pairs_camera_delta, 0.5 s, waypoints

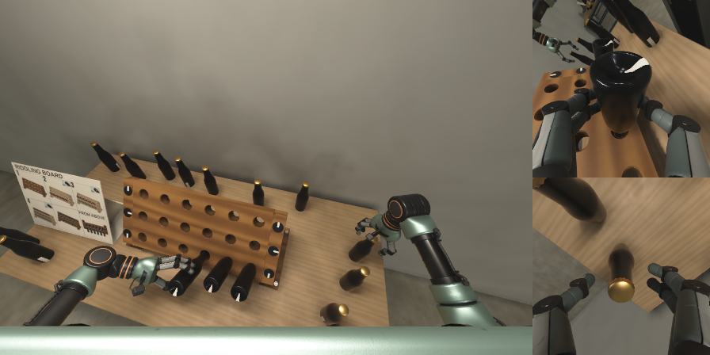R 373 226 711, 0 62 78, -51 -68 54, 73, tips 0 -46 145, 12 45 146, -12 45 147. L -254 312 635, 88 32 36, -43 86 28, 46, tips 0 31 145, 12 -32 147, -12 -33 147. Base. Head 0 52. Camera 862, 0 -62 -78

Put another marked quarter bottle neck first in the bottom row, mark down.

R: position x=+0 y=+30 z=+38 rotation rx=+0.2 ry=+0.1 rz=-0.1 grip=-33 thumb thumb_x=+0 thumb_y=+18 thumb_z=+0 index index_x=+0 index_y=-18 index_z=+0 middle middle_x=+0 middle_y=-18 middle_z=+0 | L: position x=+10 y=-10 z=+46 rotation rx=+0.1 ry=-0.1 rz=+0.1 grip=-15 thumb thumb_x=+0 thumb_y=-33 thumb_z=-13 index index_x=+0 index_y=+27 index_z=-8 middle middle_x=+0 middle_y=+29 middle_z=-8 | base forward=+0 left=+0 turn_left=+0.0 | head pan=-0.1 tilt=+0.0
